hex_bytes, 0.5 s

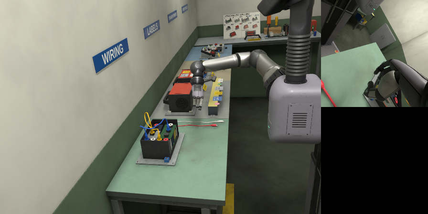R 121 550 1178, -9 99 -5, -10 -6 -99, 13, tips 14 21 90, 14 57 92, 5 37 62, -9 34 55. Base. Camera 1523, -5 40 91, 99 12 0

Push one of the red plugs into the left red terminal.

A2565AB2682ED8694FD5B800800800800800800800800800800800800800800800
